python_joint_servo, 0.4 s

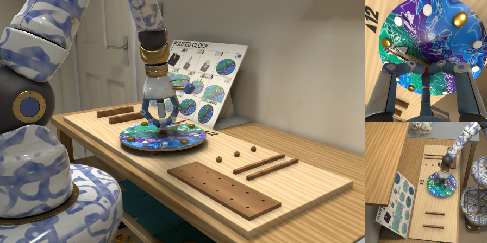R joints -7 27 26 111 -21 39 -133, 465 212 63, 12 4 -99, -99 1 -12, 9, tips 0 -11 130, 11 6 131, -11 6 131. Torso joints 491. Base. Camera -56 -595 355, 57 78 -28, 81 -59 -1
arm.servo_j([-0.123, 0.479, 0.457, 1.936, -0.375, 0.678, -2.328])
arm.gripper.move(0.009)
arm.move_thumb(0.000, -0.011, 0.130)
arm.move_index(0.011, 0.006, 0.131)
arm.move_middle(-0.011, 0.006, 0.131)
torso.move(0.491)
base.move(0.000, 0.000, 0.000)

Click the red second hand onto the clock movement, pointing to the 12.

arm.servo_j([-0.117, 0.471, 0.463, 1.935, -0.367, 0.690, -2.334])
arm.gripper.move(0.000)
arm.move_thumb(0.000, -0.005, 0.128)
arm.move_index(-0.003, 0.001, 0.122)
arm.move_middle(0.002, 0.001, 0.122)
